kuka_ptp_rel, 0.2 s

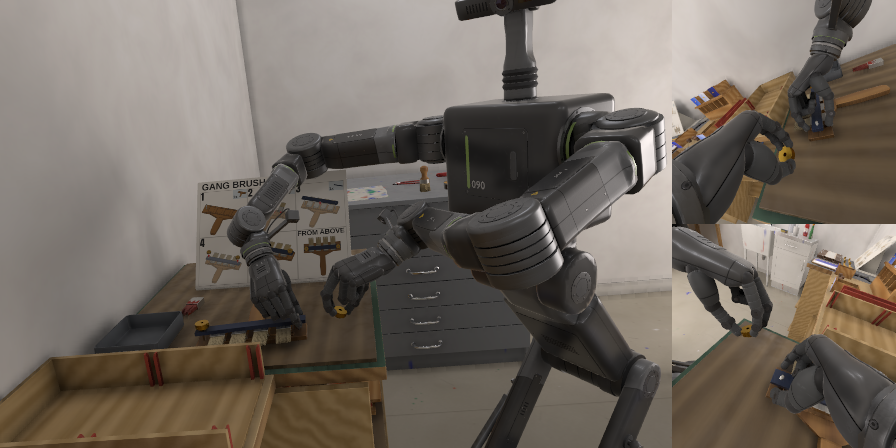R joints 88 51 -109 86 136 -51 -43, 448 -186 48, -36 20 -91, 48 88 0, 20, tips 15 23 124, 15 71 125, 6 43 74, -10 40 65, -21 40 59. L joints 78 10 -104 118 14 -88 111, 393 -104 78, 28 -25 -93, -94 12 -31, 17, tips 15 -30 124, 24 -60 125, 6 -64 126, -10 -43 56, -22 -42 51. Torso joints 329. Base. Camera 822 660 473, -48 -84 -25, -85 52 -10

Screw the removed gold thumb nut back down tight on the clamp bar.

R: PTP_REL {A1 0.90, A2 0.59, A3 0.97, A4 0.25, A5 0.05, A6 -1.66, A7 -0.39}
R: GRIP(19.9)
R: SET_little({little_x -0.4, little_y -1.1, little_z 0.6})
L: PTP_REL {A1 -0.01, A2 -0.82, A3 0.79, A4 -0.96, A5 1.28, A6 -0.78, A7 -0.17}
L: GRIP(1.7)
